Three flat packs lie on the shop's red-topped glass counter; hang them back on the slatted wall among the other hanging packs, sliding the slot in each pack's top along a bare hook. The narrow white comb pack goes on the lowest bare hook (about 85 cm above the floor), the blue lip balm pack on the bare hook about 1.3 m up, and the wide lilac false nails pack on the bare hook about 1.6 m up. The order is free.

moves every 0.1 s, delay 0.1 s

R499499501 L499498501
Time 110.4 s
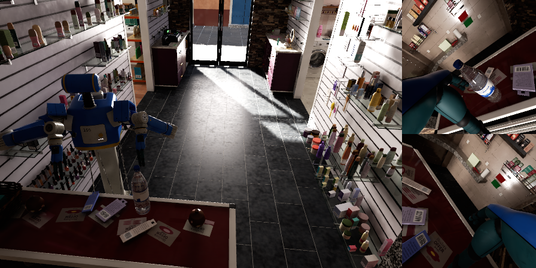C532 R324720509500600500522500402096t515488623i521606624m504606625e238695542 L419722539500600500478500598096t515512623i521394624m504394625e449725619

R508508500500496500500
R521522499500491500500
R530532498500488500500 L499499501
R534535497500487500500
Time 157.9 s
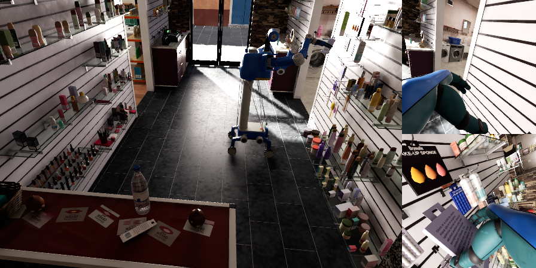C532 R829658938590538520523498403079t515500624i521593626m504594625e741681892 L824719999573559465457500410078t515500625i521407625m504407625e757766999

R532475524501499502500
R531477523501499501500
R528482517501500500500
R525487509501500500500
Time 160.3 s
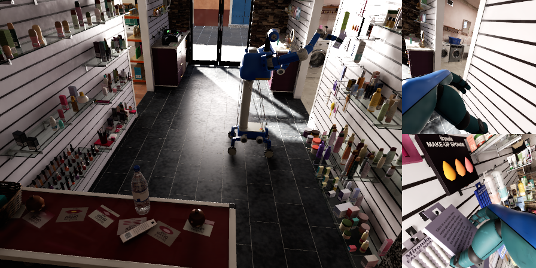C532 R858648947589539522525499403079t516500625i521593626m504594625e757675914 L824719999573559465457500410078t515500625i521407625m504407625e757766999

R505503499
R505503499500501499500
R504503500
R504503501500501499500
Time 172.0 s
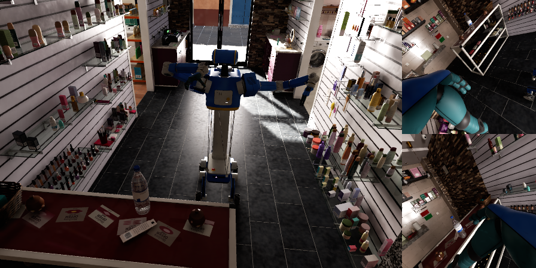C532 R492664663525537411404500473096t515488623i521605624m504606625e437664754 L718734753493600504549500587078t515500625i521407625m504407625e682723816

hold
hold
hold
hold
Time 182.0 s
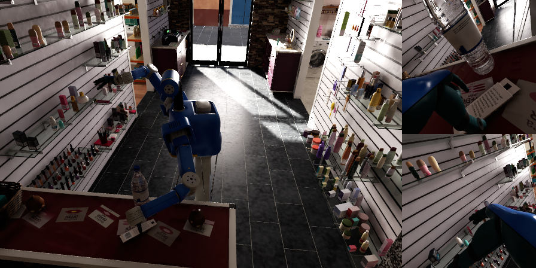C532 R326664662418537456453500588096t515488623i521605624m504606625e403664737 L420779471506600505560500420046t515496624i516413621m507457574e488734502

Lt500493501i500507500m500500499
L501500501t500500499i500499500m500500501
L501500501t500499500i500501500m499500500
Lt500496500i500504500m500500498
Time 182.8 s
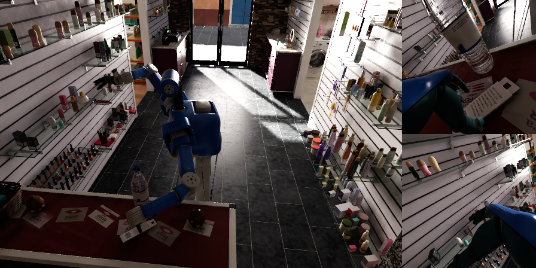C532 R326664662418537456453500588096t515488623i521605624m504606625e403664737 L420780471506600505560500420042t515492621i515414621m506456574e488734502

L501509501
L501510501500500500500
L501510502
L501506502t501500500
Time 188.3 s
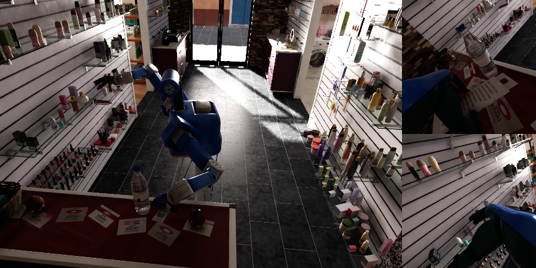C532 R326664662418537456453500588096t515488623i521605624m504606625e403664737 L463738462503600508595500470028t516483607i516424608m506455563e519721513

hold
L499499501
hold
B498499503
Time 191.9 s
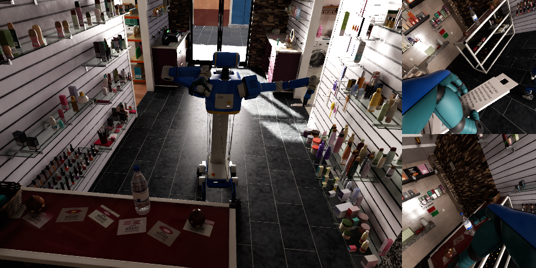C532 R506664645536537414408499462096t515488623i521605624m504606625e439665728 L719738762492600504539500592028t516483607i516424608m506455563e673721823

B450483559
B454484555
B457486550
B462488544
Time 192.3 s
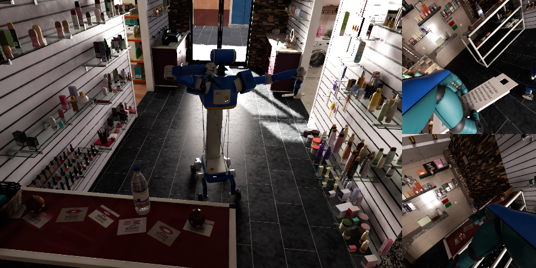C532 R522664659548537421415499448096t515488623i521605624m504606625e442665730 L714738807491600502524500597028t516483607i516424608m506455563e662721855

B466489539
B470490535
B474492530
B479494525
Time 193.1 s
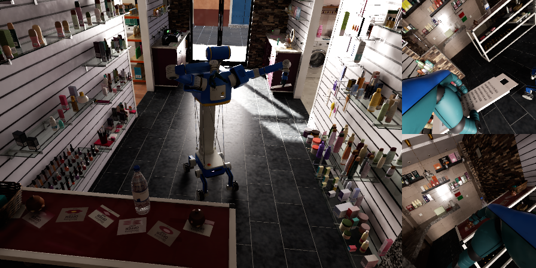C532 R536664676561537430425500434096t515488623i521605624m504606625e446664734 L700738855491600501507500600028t516483607i516424608m506455563e639721897

hold
hold
hold
hold
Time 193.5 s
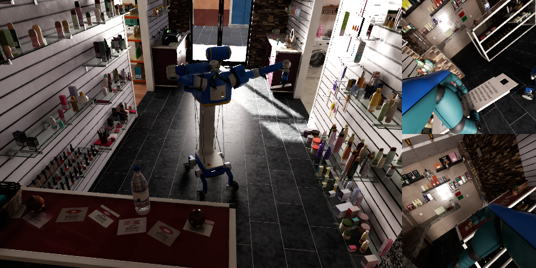C532 R537664676561537430425500434096t515488623i521605624m504606625e446664733 L701738854491600501507499600028t516483607i516424608m506455563e638721898

hold
hold
hold
hold
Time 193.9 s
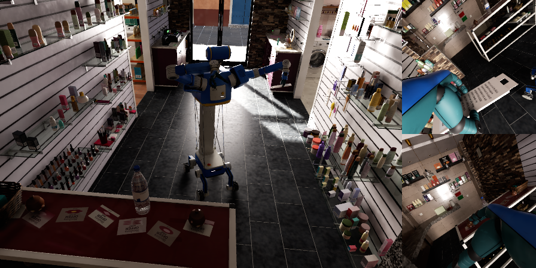C532 R536664676561537430425500434096t515488623i521605624m504606625e446664733 L701738855491600501507499600028t516483607i516424608m506455563e638720898

hold
L495499480497495503500
L492500458493490507500
L491500449492488508500
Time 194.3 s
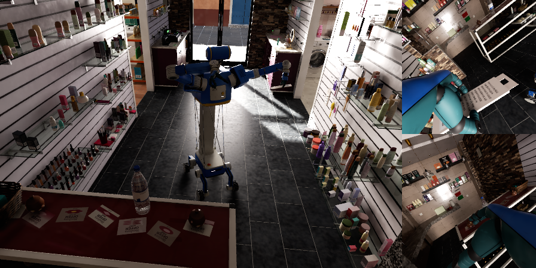C532 R536664676561537430425500434096t515488623i521605624m504606625e446664734 L700738848488599498502503600028t516483607i516424608m506455563e639721897

L492500450492488508500e502511495
L491500450492488508500e503511494
L490500451492488508500e503511494
L490500450491488508500e503510494
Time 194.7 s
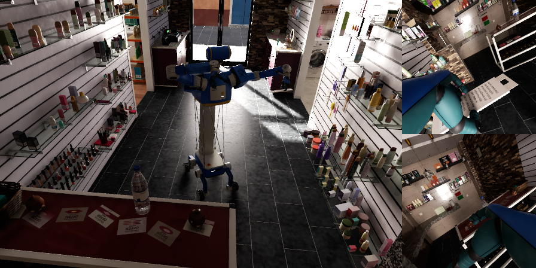C532 R536664676561537430425500434096t515488623i521605624m504606625e446664734 L696739823476595482481514597028t516483607i516424608m506455563e641728894

L491500451491488508500
L491501450491487508500
L490501449491487508500
L489501450491488508500
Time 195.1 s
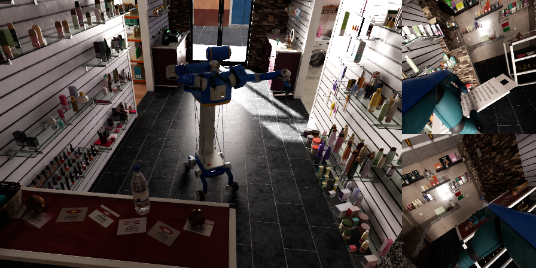C532 R536664676561537430425500434096t515488623i521605624m504606625e446664734 L693740803470590468464521591028t516483607i516424608m506455563e642730892

L489500451491488508500e506503492
L487500451491487508500
L484500451491486508500
L482500452491486508500
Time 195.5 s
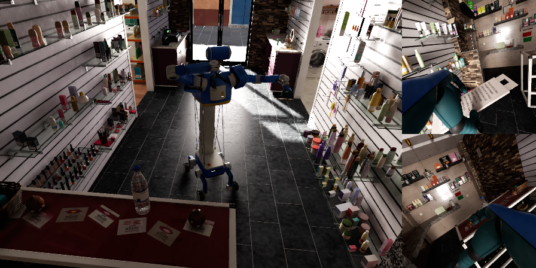C532 R536664676561537430425500434096t515488623i521605624m504606625e446664734 L688740781467581451445525580028t516483607i516424608m506455563e645732888

L480500453491486509500
L478499454491486509500
L477499456491487508500
L474500458491487508500
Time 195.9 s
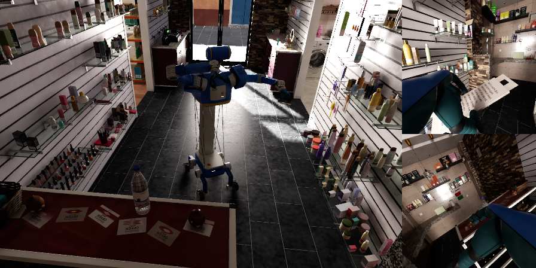C532 R536664676561537430425500434096t515488623i521605624m504606625e446664734 L680740760469570435427526563028t516483607i516424608m506455563e649728884

L471499459490487509500e508534471
L470498460490486509500t502494499i501507497
L470498461491486509500
L469498461491487508500
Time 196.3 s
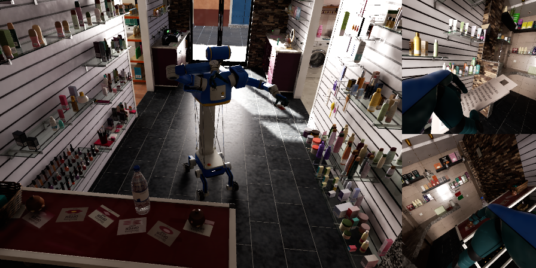C532 R536664676561537430425500434096t515488623i521605624m504606625e446664734 L668741739476554420411521541028t517483608i516425607m506455563e652747867

L468497461491487508500
L467497461491486509500
L468498462491486509500e476541437
L467498462491487508500
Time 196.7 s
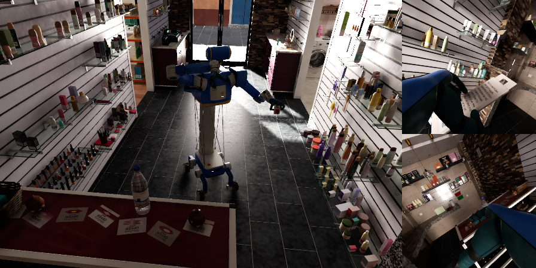C532 R536664676561537430425500434096t515488623i521605624m504606625e446664734 L656740723485542410404514523028t518483608i516425607m506455563e647765847

L468498462492487508500t499493498
L468498462492487509500e461522439
L470499464492488508500e463514447
L481499479495492504500
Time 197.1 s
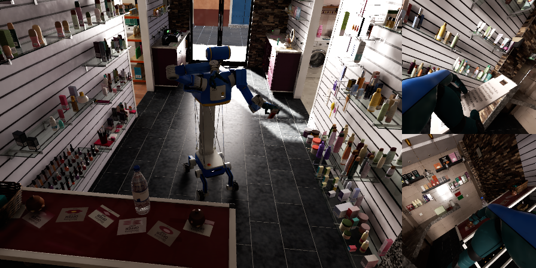C532 R536664676561537430425500434096t515488623i521605624m504606625e446664734 L643739706498529404400503502028t517483608i516425607m506455563e632777820

hold
L501498502
L502498503
hold
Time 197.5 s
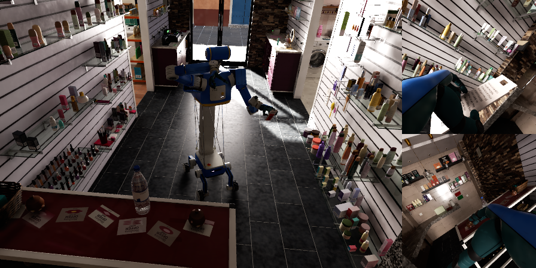C532 R536664676561537430425500434096t515488623i521605624m504606625e446664734 L640739702503526403400501497028t517483608i516425607m506455563e626779812

B500503502
B501508506
B503513511
B504519515
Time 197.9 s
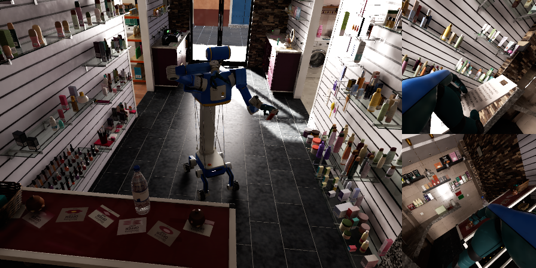C532 R540665676563537431426500433096t515488623i521605624m504606625e451664733 L644739704504526404400501496028t517483608i516425607m506455563e630779814

B504525519
B504530523
L504499504499500501500 B505535527
B506540532
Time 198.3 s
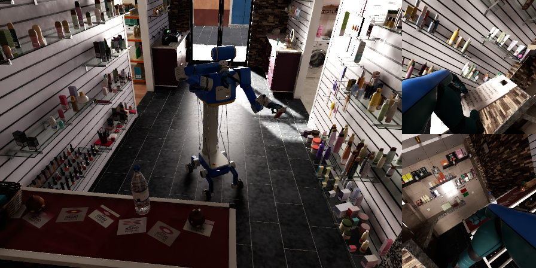C532 R561665680566537435430500429096t515488623i521605624m504606625e465664731 L663739714510526404401501490028t517483608i516425607m506455563e639779821

L501499502 B506544535
B507549538
B507553542
B508557545
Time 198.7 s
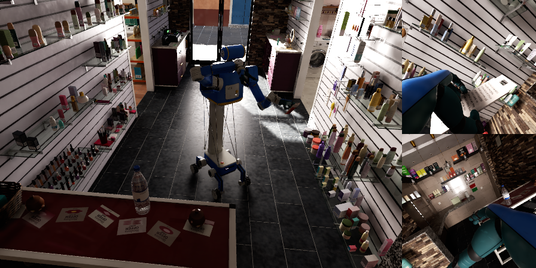C532 R602665691574537444440500420096t515488623i521605624m504606625e504664730 L699739738522526406403500477028t517483608i516425607m506455563e664779843

B508561547
B508563549
B508566552
B509568553
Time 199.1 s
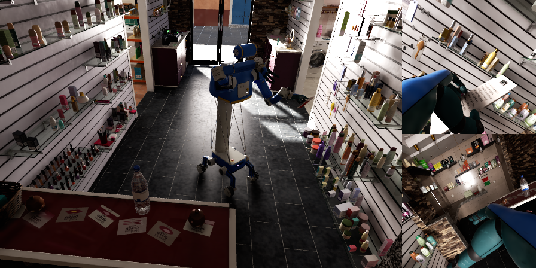C532 R650665711582537456452500412096t515488623i521605624m504606625e546664735 L739739772536526410407500463028t517483608i516425607m506455563e687779871

B509570555
Lt499493498 B509572556
B509572556
B509572557
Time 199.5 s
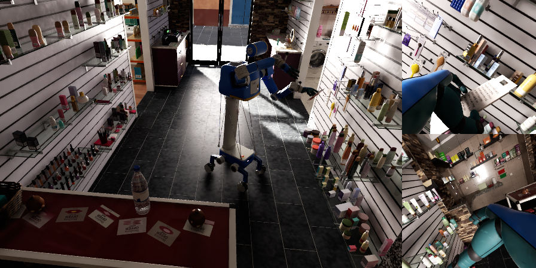C532 R693665738587537468466500406096t515488623i521605624m504606625e581664744 L772739812549526417414500449028t517483608i516424607m506455563e703779897

B508572556
B509573556
B509570555
B508570555
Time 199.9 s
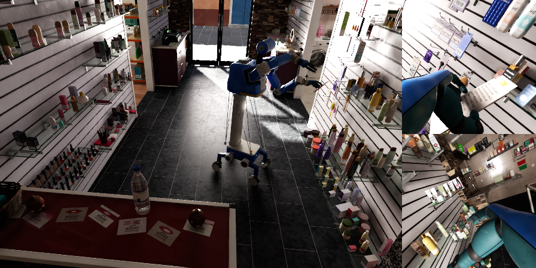C532 R737664777591537484483500401096t515488623i521605624m504606625e625664763 L802739863562526426424500435028t516483608i516424607m506455563e720779935

B508568553
B509566552
B508563549
B507560547
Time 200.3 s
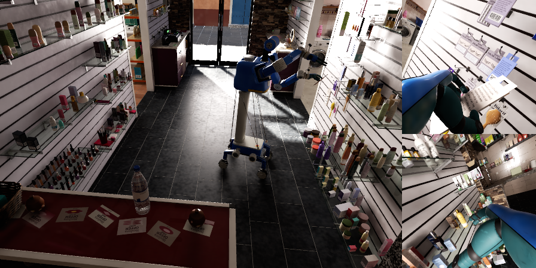C532 R773664821593537499499500400096t515488623i521605624m504606625e665664788 L822739916574526437435500424028t516483608i516424607m506455563e730779974

B507556545
B508553542
B507549538
B506544534
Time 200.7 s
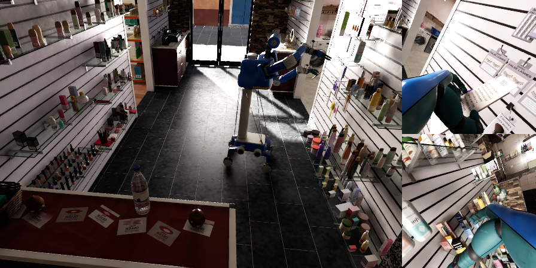C532 R795664860592537511512499401096t515488623i521605624m504606625e694664814 L832739961581526448446500416028t516483608i516424607m506455563e732779999

B506540531
B505535528
B504530524
B504524519
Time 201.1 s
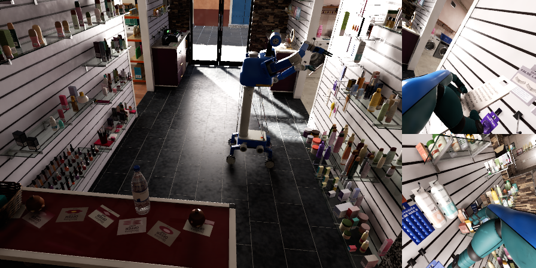C532 R808664889591537520521499402096t515488623i521605624m504606625e712664835 L835739993586526455454500411028t516483608i516424607m506455563e732779999

B503518514
B502513511
B501508506
hold
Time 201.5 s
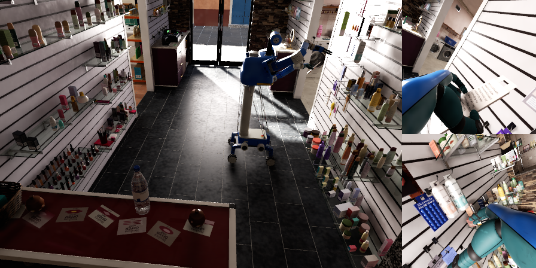C532 R813664902590537523525499403096t515488623i521605624m504606625e720665845 L835739999588526459458500409028t516483608i516424607m506455563e731779999

hold
hold
hold
hold
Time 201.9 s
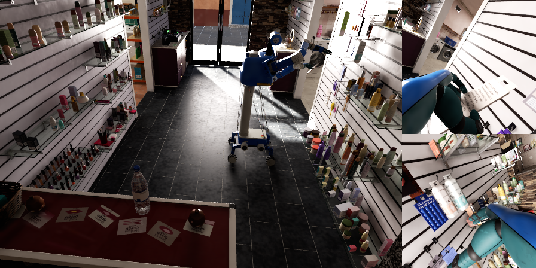C532 R812664901590537524526500403096t515488623i521605624m504606625e720664846 L835739999588526459458500409028t516483608i516424607m506455563e730779999

hold
hold
hold
hold
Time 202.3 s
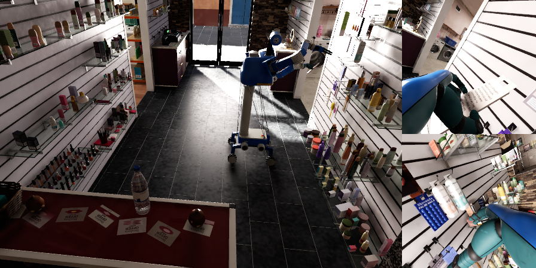C532 R813664901590537524526500403096t515488623i521605624m504606625e721664847 L835739999588526459458500409028t516483608i516424607m506455563e730779999

hold
R499500500 L499500500
R499502501e501504500 L499502501e501504500
R498506501e501508500 L499506501e501507500
R498509501e501511500 L499509500e501511500
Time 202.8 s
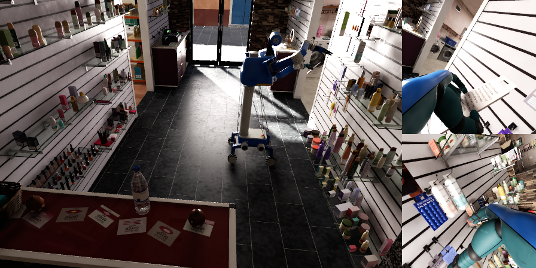C532 R813666901590537524526500403096t515488623i521605624m504606625e721665846 L835740999588526459458500409028t516483608i516424607m506455563e730780999

R499512500e501514500 L499512500e501514499
R499515500e501517500 L499515500e501517499
R499518500e501520500 L499518500e500519500
R499521500e501521500 L499521500e499521500
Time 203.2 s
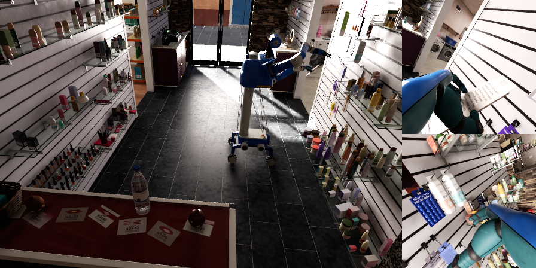C532 R813672901590537524526500403096t515488623i521605624m504606625e721671846 L835747999588526459458500409028t516483608i516424607m506455563e730786999

R498524500e501522500 L499524501e497522500
R498522501e501521500 L499523501e498521500
R498519501e501520500 L498520500e500520500
R499518501e501520501 L498518500e501520500
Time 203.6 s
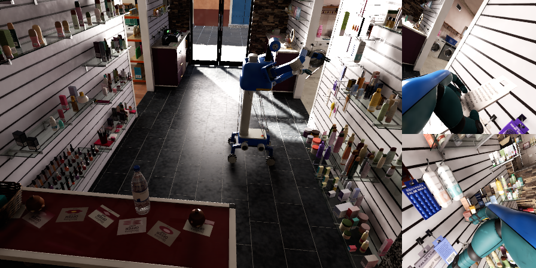C532 R812683901590537524526500403096t515488623i521605624m504606625e721680846 L835757999588526459458500409028t516483608i516424607m506455563e729795999

R499519500e501521500 L499519500e501521499
R499520500e501521500 L499520501e501521499
R498520500e501521500 L499520501e500521500
R498518501e501520500 L499518500e501520500
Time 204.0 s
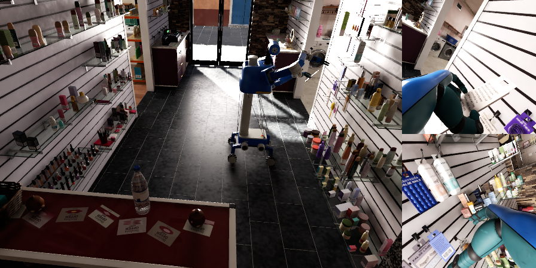C532 R813693901590537524526500403096t515488623i521605624m504606625e721692846 L835768999588526459458500409028t516483608i516424607m506455563e729806999

R498517501e501520501 L499517500e502519500
R499518501e501520501 L499518500e501520500
R499519500e501521500 L499519501e501520500
R499520500e501521500 L499520501e500521500
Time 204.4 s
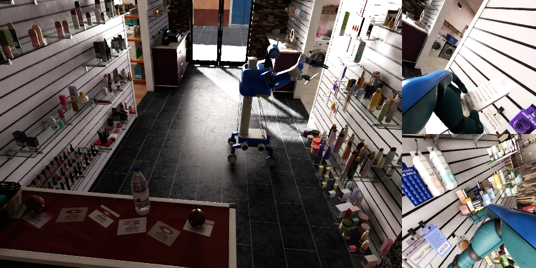C532 R813702901590537524526500403096t515488623i521605624m504606625e721700846 L835776999588526459458500409028t516483608i516424607m506455563e729815999

R499519500e501521500 L499519500e500521499
R499518501e501520501 L499519500e501520499
R498518501e501520501 L499518500e501520500
R498518501e500521500 L499518501e501520500
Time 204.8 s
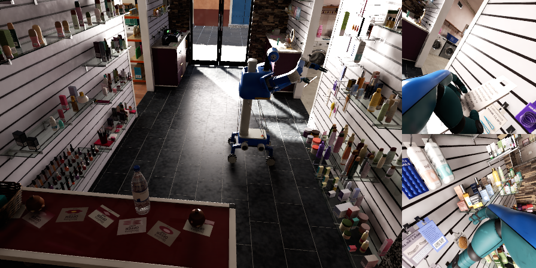C532 R813709901590537524526500403096t515488623i521605624m504606625e721707846 L835784999588526459458500409028t516483608i516424607m506455563e729822999

R499519500e501521500 L499519501e500520500
R499520500e501520500 L499519500e500520500
R499519500e500520500 L499519500e500520500
R499518501e500520501 L499518500e501520500
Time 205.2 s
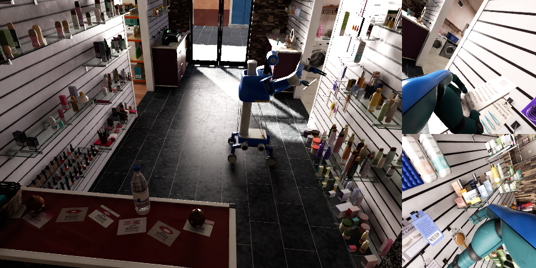C532 R813719901590537524526500403096t515488623i521605624m504606625e721716846 L835793999588526459458500409028t516483608i516424607m506455563e729831999

R499519501e501521500 L499519501e500521500
R498519501e501521500 L499519501e500520500
R498518500e501520500 L499518500e501520500
R499518500e500520500 L499519500e501520500
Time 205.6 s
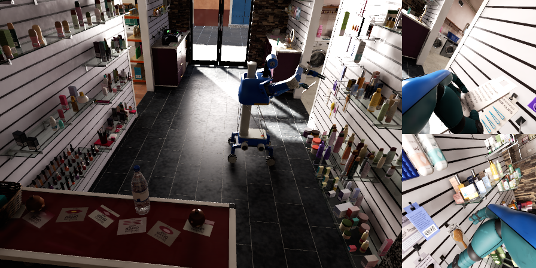C532 R812728901590537524526500403096t515488623i521605624m504606625e721727846 L835803999588526459458500409028t516483608i516424607m506455563e729842999

R499519500e501521500 L499519500e500521500
R499518501e501521500 L499518500e501520500
R499518501e501520501 L499518500e501520500
R499520500e500520500 L499520501e500521500
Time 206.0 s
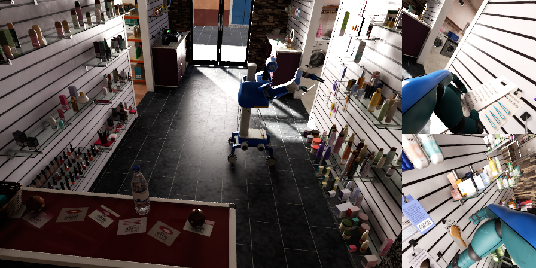C532 R813736901590537524526500403096t515488623i521605624m504606625e721734846 L835811999588526459458500409028t516483608i516424607m506455563e729849999

R499520500e500521500 L499520501e500521500
R499519500e501521500 L499519500e501521499
R499518501e501521500 L499518500e501520499
R498519501e501521500 L499519500t499493498i501506499e500520500
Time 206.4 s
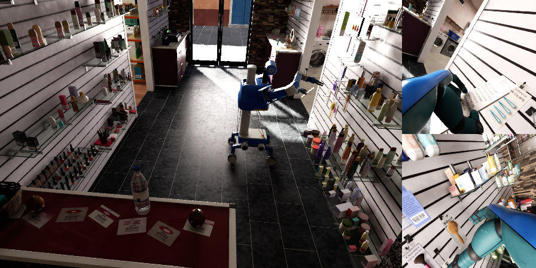C532 R813745901590537524526500403096t515488623i521605624m504606625e721743846 L835820999588526459458500409028t516483608i516424607m506455563e729858999

R498519500e501520500 L499519500e500520500
R499519500e500520500 L499519501e500520500
R499518500e501520501 L500518501e501520500
R499516501e501520501 L500516500e502519500
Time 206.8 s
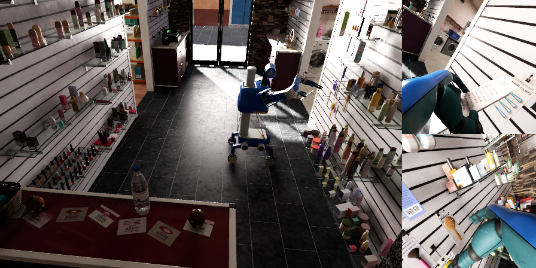C532 R812754901590537524526500403096t515488623i521605624m504606625e721752846 L835829999588526459458500409028t515483607i517424608m506455563e729867999

R499513501e501519501 L499513500e504518500
R499510500e500515501 L499510500e504515500
R499507500e500510501 L499507501e502510500
R499503500 L499503500
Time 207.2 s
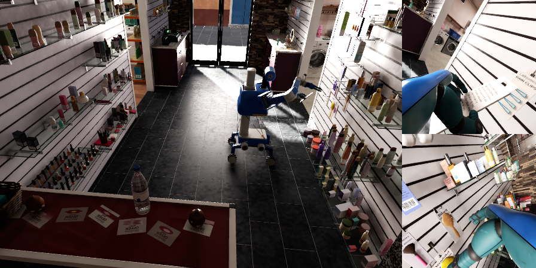C532 R813760901590537524526500403096t515488623i521605624m504606625e721760847 L835835999588526459458500409028t515483607i517424608m506455563e731875999

L499500500
hold
hold
L505494479
L511489458499500499500e526496468
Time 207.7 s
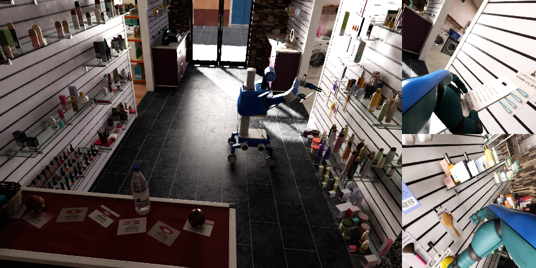C532 R812761901590537524526500403096t515488623i521605624m504606625e721761846 L836835999588526459458500409028t515483607i517424608m506455563e733875999

L513486449e529492463
R499499500 L513486449499500499500e527490463
L515488457e523488467
L518491466499500499500e524484478
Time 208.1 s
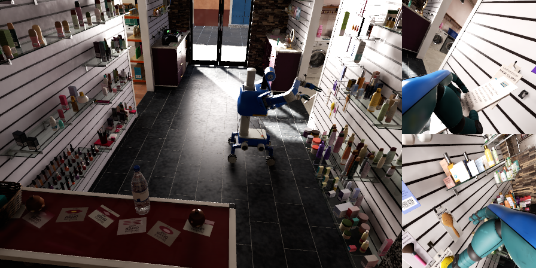C532 R813761901590537524525500403096t515488623i521605624m504606625e721761847 L841830987588524459458500409028t515483607i517424608m506455563e742872999

L522494480e521483491
L523497492e518484500
L515499499500500500500e511490503
L504499501e504496502
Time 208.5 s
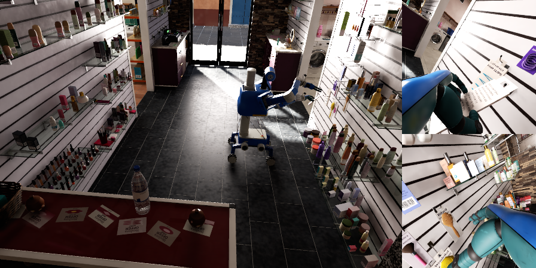C532 R813761901590537524526500403096t515488623i521605624m504606625e721761847 L851828977588523459458499409028t515483607i517424608m506455563e751866999

hold
hold
hold
hold
L500499502
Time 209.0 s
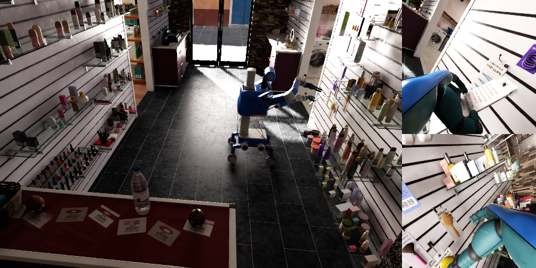C532 R812761901590537524526500403096t515488623i521605624m504606625e721761847 L852828977588523459458499409028t515483607i517424608m506455563e752865999

L500499503
hold
hold
Lt501494498
hold
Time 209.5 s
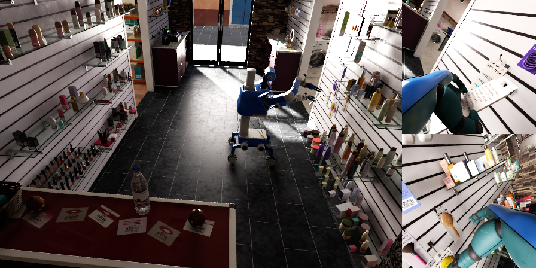C532 R812761901590537524526500403096t515488623i521605624m504606625e721761847 L852828977588523459458499409028t515483607i517424608m506455563e752865999

L501498500
L505498499
L507498499499499501500
L507498500
